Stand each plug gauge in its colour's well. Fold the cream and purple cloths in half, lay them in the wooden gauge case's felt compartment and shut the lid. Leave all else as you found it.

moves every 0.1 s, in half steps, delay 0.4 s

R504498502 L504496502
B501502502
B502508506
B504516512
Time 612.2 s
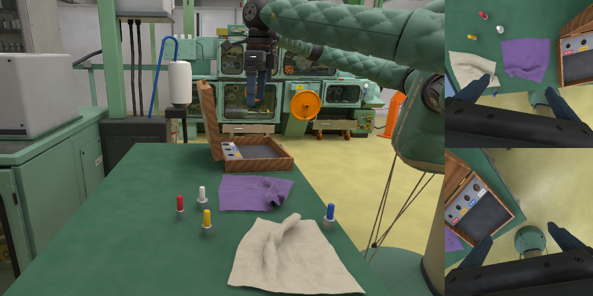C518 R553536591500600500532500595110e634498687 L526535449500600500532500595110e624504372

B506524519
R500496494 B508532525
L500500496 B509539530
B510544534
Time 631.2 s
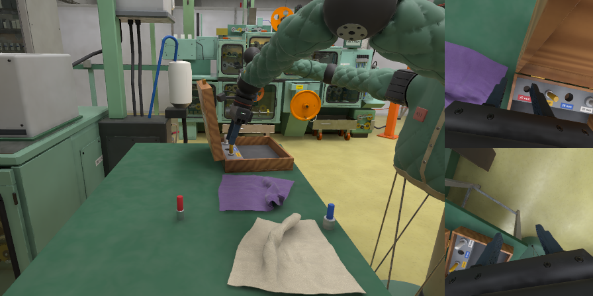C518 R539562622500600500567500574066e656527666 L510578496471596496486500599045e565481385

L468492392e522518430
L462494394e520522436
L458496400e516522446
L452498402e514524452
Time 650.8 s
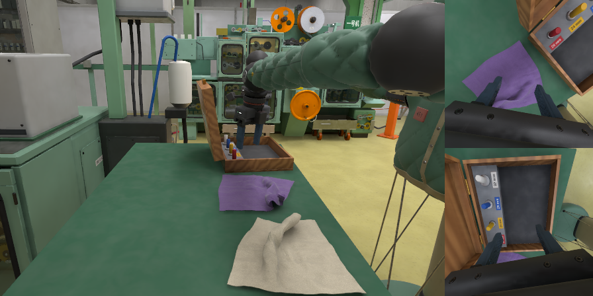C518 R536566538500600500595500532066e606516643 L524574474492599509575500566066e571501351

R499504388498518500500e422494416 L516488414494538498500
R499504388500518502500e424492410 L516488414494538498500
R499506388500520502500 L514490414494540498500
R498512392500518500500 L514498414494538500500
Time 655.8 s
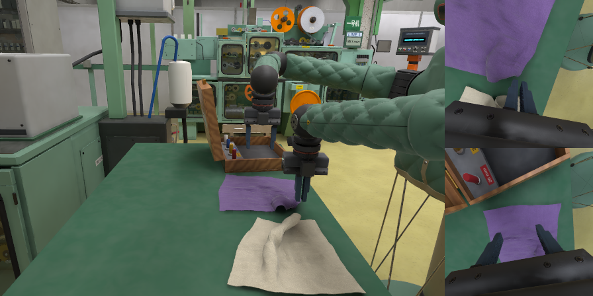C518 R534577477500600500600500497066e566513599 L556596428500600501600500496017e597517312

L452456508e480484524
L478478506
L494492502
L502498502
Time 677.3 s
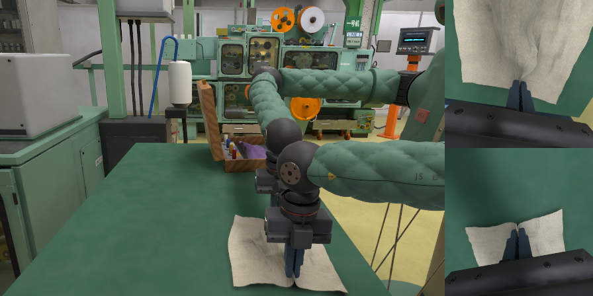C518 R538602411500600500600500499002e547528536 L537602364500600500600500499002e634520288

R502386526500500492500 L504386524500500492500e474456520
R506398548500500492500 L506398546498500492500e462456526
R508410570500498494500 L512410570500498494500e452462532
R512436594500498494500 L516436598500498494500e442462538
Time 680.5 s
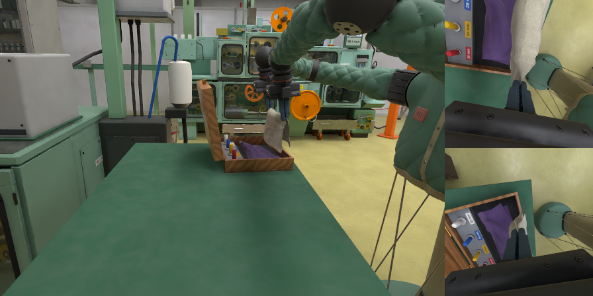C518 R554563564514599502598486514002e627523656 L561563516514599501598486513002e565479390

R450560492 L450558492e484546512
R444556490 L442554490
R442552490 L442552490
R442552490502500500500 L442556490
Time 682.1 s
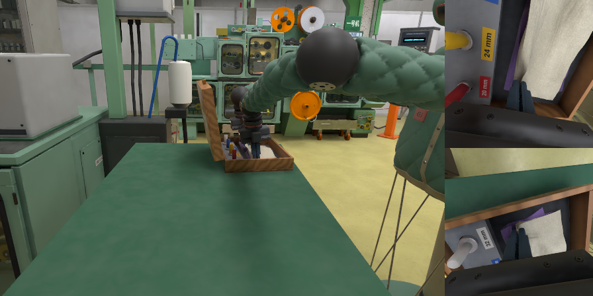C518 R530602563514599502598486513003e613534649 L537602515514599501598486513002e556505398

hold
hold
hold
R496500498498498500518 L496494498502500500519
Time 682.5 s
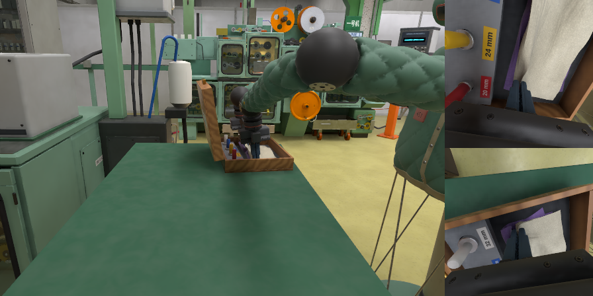C518 R530602563514599502598486513003e613534649 L537602514514599501598486514002e556505397

R490498498 L490492498
R486494496 L484490496
R484484494500500502500e482490490 L484486496
R484476496e480488488 L486478494
R484466496e480492488 L486470494
R486456496 L486456496
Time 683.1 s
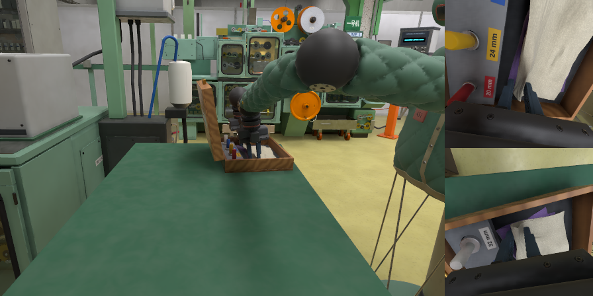C518 R529602563515599502598485514021e612534648 L535602514514599502598486513021e556505397

R490438496500500502520 L488440498498500502516e504480508
R506420500498500512500 L502418500498498512500e512448508
R522406506498496520539 L516402504498494520533e518428512
R532408520498484520500 L514398512498484520500e520428516
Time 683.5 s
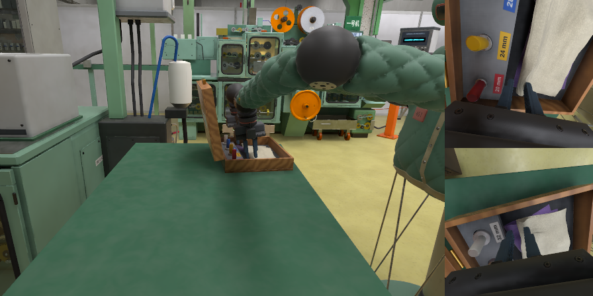C518 R525598562514599502598486514021e610532647 L532598514514599502598486513021e556504396

R528422528498472514500 L500404518498472514528e518440524
R518446534498464506500 L482422522500466508500e512460532
R510460534498462502500 L472436524500464502517
R508464536500462500500 L466440524502462500500
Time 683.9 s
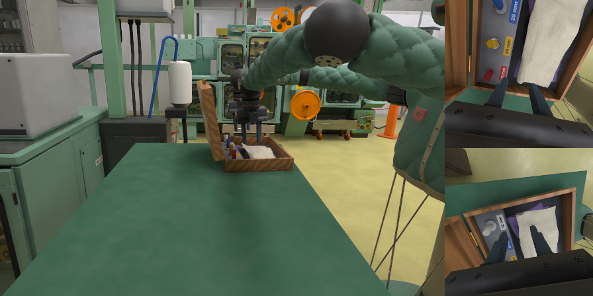C518 R526581563505600501599495516055e614528650 L532581515505600501599495516053e559492396

R512466536500462500500 L468440522502460502500
R514462536500460500500 L468436520502460502500e506480538
R514462536500462500500 L470438518502462502500e506480540
R512464536502462500500 L466440516502462502500e506484540
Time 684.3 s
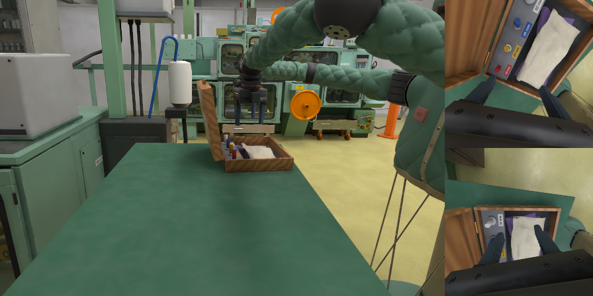C518 R530571569500600500593500538060e623526654 L529567519500600501593500537088e563481400

R512466536502462500500 L460446514502462502500e504490542
R510464536500462500500 L458444512502462502500e504490544
R510464536500462500500 L456444510502462502500
R512464536500462500500 L456444508500462502500
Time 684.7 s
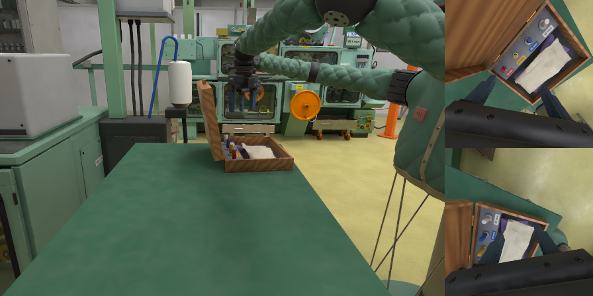C518 R532564578500600499577500564060e629525657 L521553524499600502577500564088e565474405

R514462536500462500500 L454444508500460502500
R514462536500462500500 L454444508500460502500e504496552
R512464536500462500500 L454446508502462502500e504498554
R512464536502460500500 L454444508502462502500e504500558
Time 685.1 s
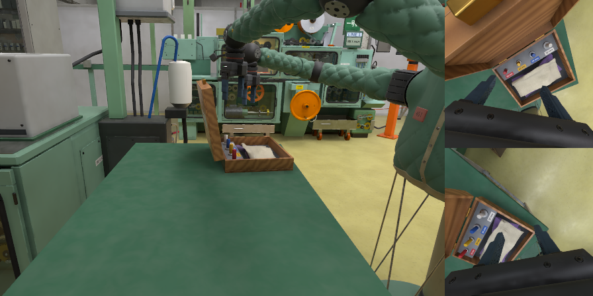C518 R534557586500600500557500582060e634524659 L512543527497600502557500582088e568470411

R512466536502462500500 L456446506502462502500
R510464534500462500500 L456446506500462504500
R512464536500462500500 L454448506500462504500
R512464536500462500500 L454448508500462502500
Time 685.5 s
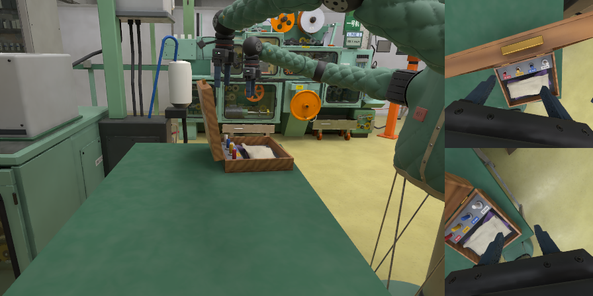C518 R536551594500600499532501595060e639524661 L501532529496600501532500595088e570466418

R512470534500466500500 L458454506500464502500e502518574
R508486526500472500500 L468474504500472502500
R506502516502480500500 L480492502500480502500
R504508506502490500500 L490502498500490502500
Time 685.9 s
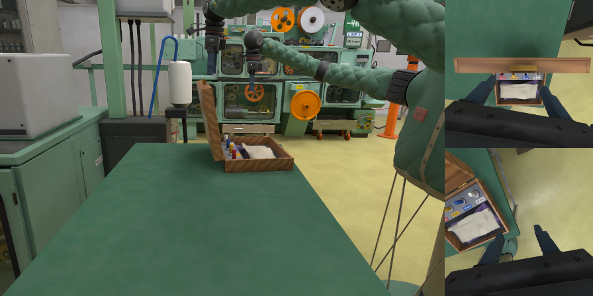C518 R537545601500600499508500600060e642524662 L493522530495600500508500600088e571465426

hold
L502498496
hold
R504496498
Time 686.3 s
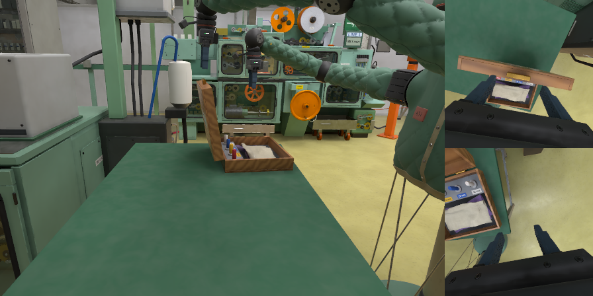C518 R539543607500600500487500599060e645524663 L485517532494600499486500599088e572465434

hold
R502496496 L504498498
hold
R502496494
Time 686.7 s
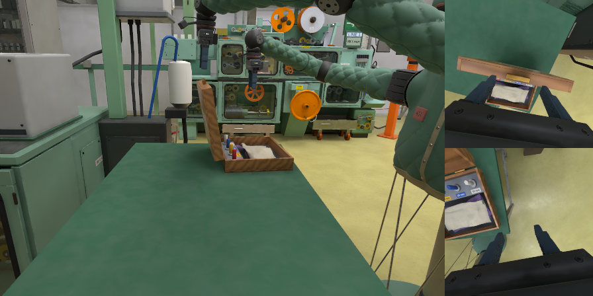C518 R539543607500600500486500599060e646524663 L485518532493600499486500599088e572466435

R502496496 L504496496
hold
hold
L504524494
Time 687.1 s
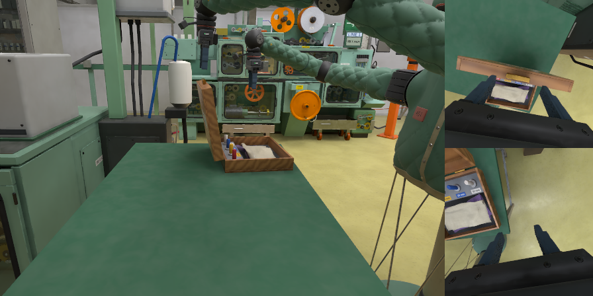C518 R539543607500600500486500599060e646524663 L485518532493600499486500599088e572466435

L506548492500500500493
L504558492e484534510
L502544494500498500460
L504524498500500500464
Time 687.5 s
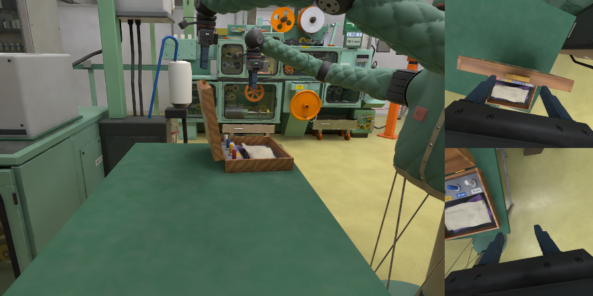C518 R539543607500600500486500599060e646524663 L485518532493600499486500599088e572465435

L504508496500500500500
L504508496
hold
hold
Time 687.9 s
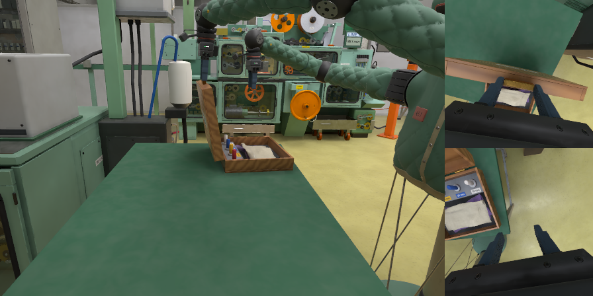C518 R539543607500600500486500599060e646524663 L485528531493600499486500599059e570468432

L530504500
L560498504500500502500
L592496508500500502500e514472488
L606500508500500500500e520466488
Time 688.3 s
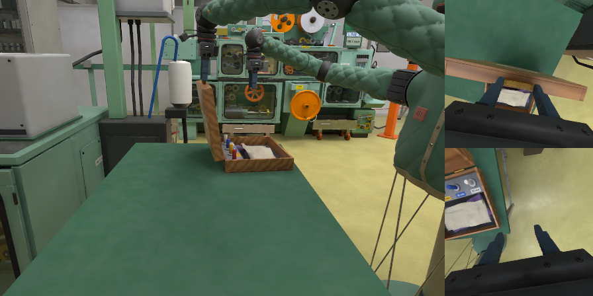C518 R539543607500600500486500599060e646524663 L485528531493600499486500599059e570468432

L612506511500502502500e520468488
L612514511498502502500e518472492
L608524508498502504500e516476498
L608530508498502504500e516478504
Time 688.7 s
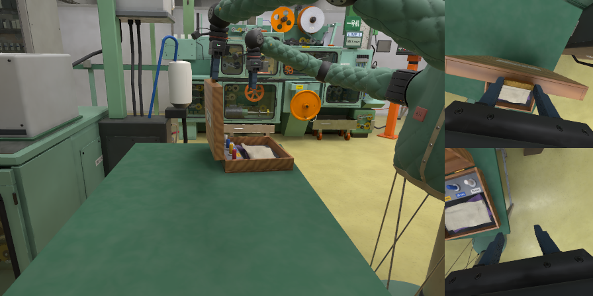C518 R539543607500600500486500599060e646524663 L497526533489599499485500599059e573462428

L606540508498502504500e516482510
L602546506498502504500e514486518
L598556506498502504500e512488524
L594562504498500504500e510492532
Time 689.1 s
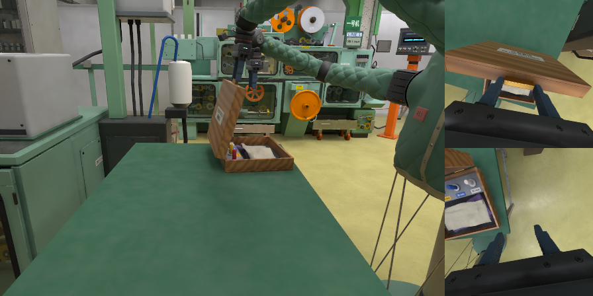C518 R539543607500600500486500599060e645524663 L516528536485599498485499599059e580451423

L586568504498500504500e508498538
L584576504498500504500e508502546
L576582502498500506500
L570586502498500506500
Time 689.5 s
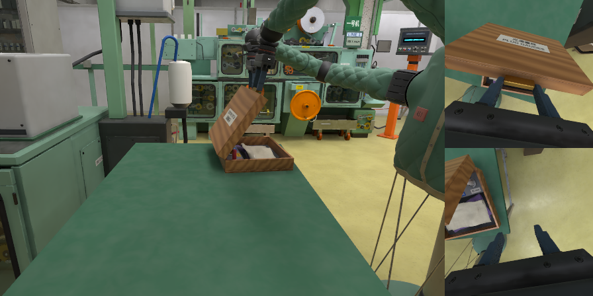C518 R539543607500600500486500599060e645524663 L538538539478598498485499599059e586444424

L562590500498500506500e500516564
L554594500498500506500e500520570
L546600500498500506500
L538598498498500506500e462562552
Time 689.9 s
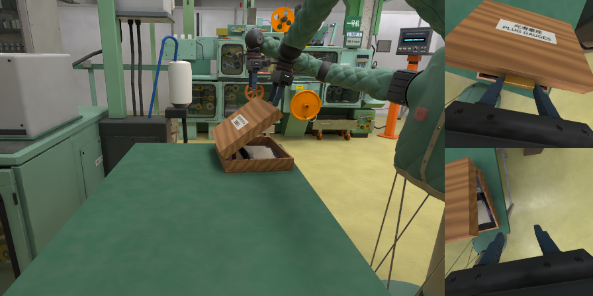C518 R539543607500600500486500599060e645524663 L555554541473596497486499599059e590441431

L528588498498500504500e432588524
L518576496500500502500e420602504
L512558496500500500500e430594500
L508544496500500500500e452572506
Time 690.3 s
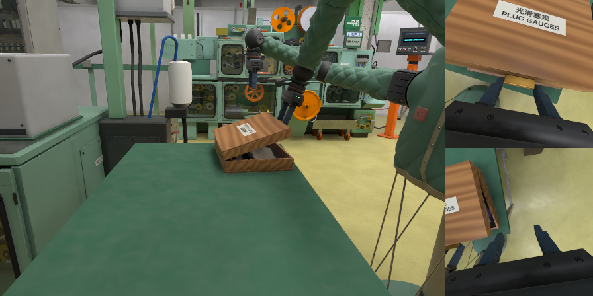C518 R539543607500600500486500599060e645524663 L565573543467594496486500599059e593441444

L506538498500498502500e458564506
L504532498e458568500
L504520498e464556496
hold
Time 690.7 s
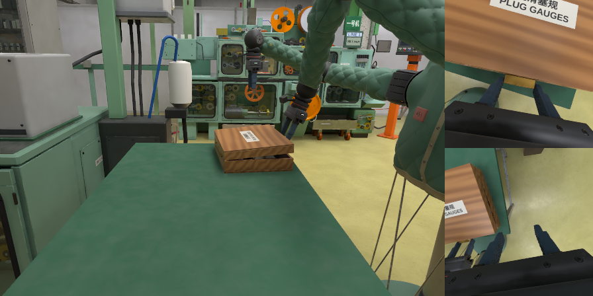C518 R538543607500600500486500599060e645524663 L568588543464593495486500599059e581456446

hold
hold
L504508498500500498527
hold
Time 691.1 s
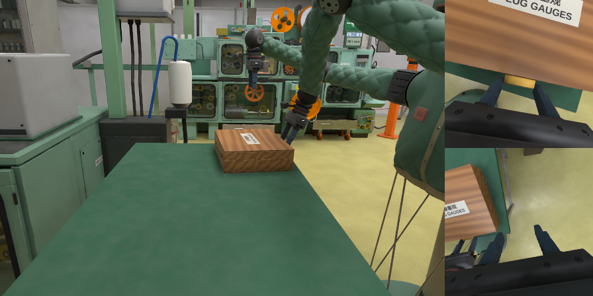C518 R539543607500600500486500599060e645524663 L568592543462592495486500599059e575465445

L504506498
L502492498
L512472498
L524454500500500498500
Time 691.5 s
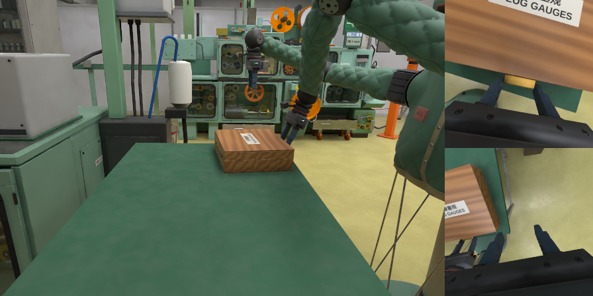C518 R539543607500600500486500599060e645524663 L569593543462592495486500599070e575465445

L528428502502500492500
L524412502502500484500e496488458
L516404500504498478500e492494448
L512408500504500476500e486506450
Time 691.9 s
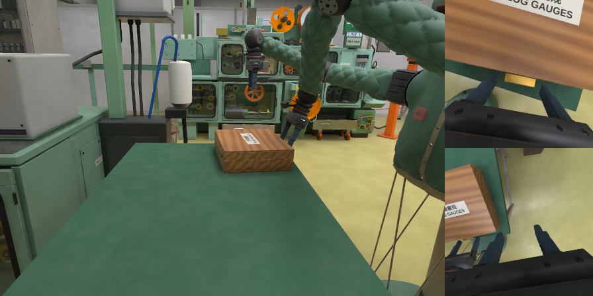C518 R539543607500600500486500599060e645524663 L570590543463593495486500599086e575465445

L510424500502500480500e484512462
L508446500502500486500e488514480
L506472500500500492500e492512494
hold
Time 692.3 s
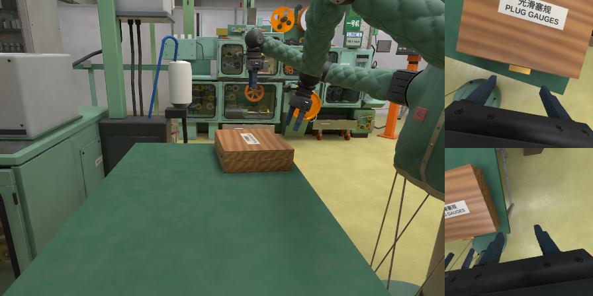C518 R539543607500600500486500599060e645524663 L574573543474597497486500599086e576460436

hold
hold
hold
hold
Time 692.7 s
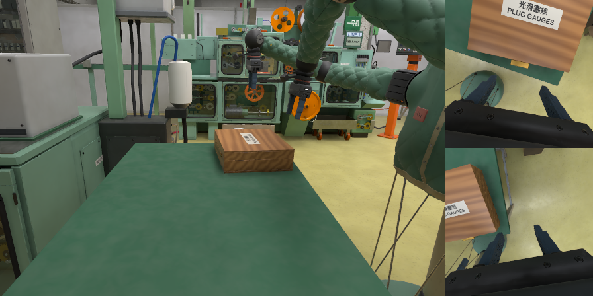C518 R539543607500600500486500599060e645525663 L575564544483598498486500599086e574460428

hold
hold
hold
hold
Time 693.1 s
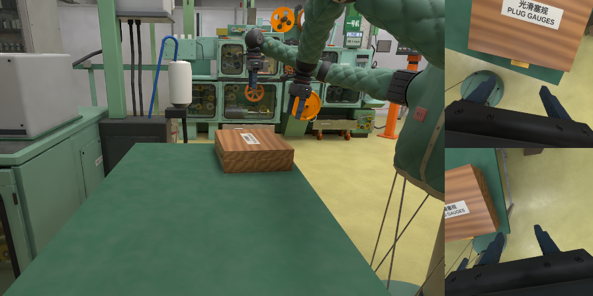C518 R539543607500600500486500599060e645524663 L575564544483599497486500599086e574460428

hold
hold
hold
hold
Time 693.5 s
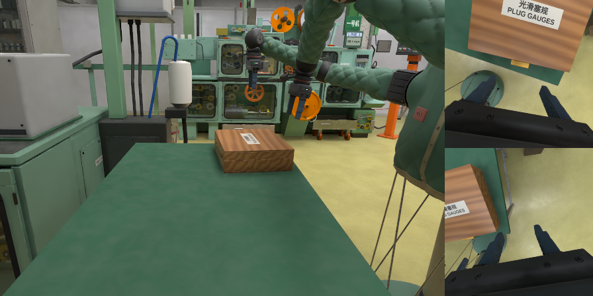C518 R539543607500600500486500599060e645524663 L575564544483599497486500599086e574460429

done
